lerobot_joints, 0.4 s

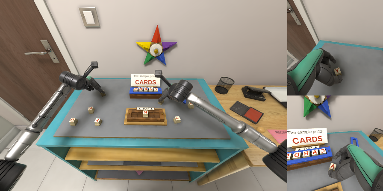R joints 51 36 -54 108 -161 78 -82, 576 -87 59, 25 40 -88, 84 -55 -1, 24, tips 15 20 125, 15 74 126, 6 44 74, -10 40 66, -22 39 60. L joints 35 35 -19 97 23 -70 68, 634 266 61, 28 -37 -88, -80 -61 0, 28, tips 15 -17 125, 15 -77 126, 7 -44 74, -10 -40 66, -21 -39 60. Torso joints 237. Base. Head 1 36. Camera 145 2 473, 73 2 -69, 2 -100 0
{"right_j1.pos": 50.6, "right_j2.pos": 35.7, "right_j3.pos": -54.0, "right_j4.pos": 108.3, "right_j5.pos": -161.5, "right_j6.pos": 78.4, "right_j7.pos": -81.7, "right_grip.pos": 25, "right_thumb_x.pos": 14.9, "right_thumb_y.pos": 19.8, "right_thumb_z.pos": 124.7, "right_index_x.pos": 15.4, "right_index_y.pos": 74.0, "right_index_z.pos": 125.7, "right_middle_x.pos": 6.4, "right_middle_y.pos": 43.7, "right_middle_z.pos": 74.5, "right_ring_x.pos": -10.0, "right_ring_y.pos": 40.2, "right_ring_z.pos": 65.8, "right_little_x.pos": -21.7, "right_little_y.pos": 38.7, "right_little_z.pos": 59.6, "left_j1.pos": 35.4, "left_j2.pos": 35.0, "left_j3.pos": -19.4, "left_j4.pos": 96.7, "left_j5.pos": 23.0, "left_j6.pos": -70.0, "left_j7.pos": 67.8, "left_grip.pos": 29, "left_thumb_x.pos": 15.1, "left_thumb_y.pos": -17.0, "left_thumb_z.pos": 124.8, "left_index_x.pos": 15.1, "left_index_y.pos": -76.6, "left_index_z.pos": 125.8, "left_middle_x.pos": 6.6, "left_middle_y.pos": -43.9, "left_middle_z.pos": 74.1, "left_ring_x.pos": -9.8, "left_ring_y.pos": -40.3, "left_ring_z.pos": 66.1, "left_little_x.pos": -21.5, "left_little_y.pos": -39.0, "left_little_z.pos": 59.5, "t1.pos": 237.1, "forward.pos": 0.0, "left.pos": 0.0, "turn_left.pos": 0.0, "pan.pos": 1.4, "tilt.pos": 35.7}

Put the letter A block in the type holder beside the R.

{"right_j1.pos": 49.2, "right_j2.pos": 35.9, "right_j3.pos": -55.2, "right_j4.pos": 106.9, "right_j5.pos": -162.9, "right_j6.pos": 75.6, "right_j7.pos": -81.2, "right_grip.pos": 11, "right_thumb_x.pos": 14.9, "right_thumb_y.pos": 29.2, "right_thumb_z.pos": 124.7, "right_index_x.pos": 15.4, "right_index_y.pos": 64.1, "right_index_z.pos": 125.8, "right_middle_x.pos": 6.4, "right_middle_y.pos": 43.6, "right_middle_z.pos": 74.6, "right_ring_x.pos": -10.0, "right_ring_y.pos": 40.2, "right_ring_z.pos": 65.9, "right_little_x.pos": -21.5, "right_little_y.pos": 38.8, "right_little_z.pos": 59.6, "left_j1.pos": 35.3, "left_j2.pos": 35.1, "left_j3.pos": -19.4, "left_j4.pos": 96.8, "left_j5.pos": 23.0, "left_j6.pos": -70.0, "left_j7.pos": 67.9, "left_grip.pos": 29, "left_thumb_x.pos": 15.2, "left_thumb_y.pos": -17.0, "left_thumb_z.pos": 124.8, "left_index_x.pos": 15.1, "left_index_y.pos": -76.7, "left_index_z.pos": 125.8, "left_middle_x.pos": 6.6, "left_middle_y.pos": -43.9, "left_middle_z.pos": 74.2, "left_ring_x.pos": -9.9, "left_ring_y.pos": -40.8, "left_ring_z.pos": 65.5, "left_little_x.pos": -21.0, "left_little_y.pos": -39.2, "left_little_z.pos": 59.2, "t1.pos": 237.1, "forward.pos": 0.0, "left.pos": 0.0, "turn_left.pos": 0.0, "pan.pos": 1.3, "tilt.pos": 35.6}
